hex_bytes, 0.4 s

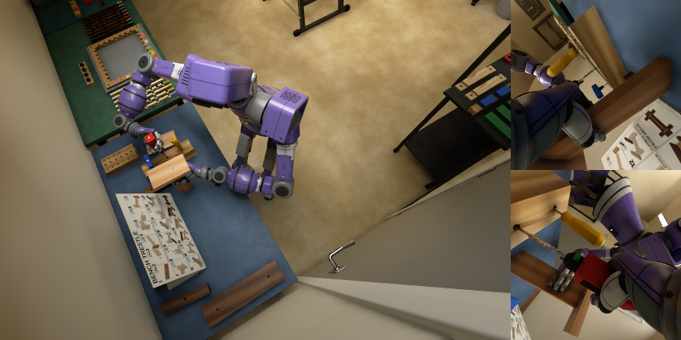R -519 1079 524, 36 5 -93, 93 -3 36, 1, tips 13 38 121, 20 59 124, 4 50 123, -12 54 121. L -449 1166 418, -86 0 -51, 51 -7 -86, 13, tips 14 -23 124, 21 -51 126, 4 -52 125, -12 -51 122. Base. Camera 2111, -6 93 36, 100 6 0

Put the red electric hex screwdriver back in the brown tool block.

817805803800800800FFF800800800800800800800800800800800800800800800800800800FF88127FF7FF800800800800800800800800800800800800
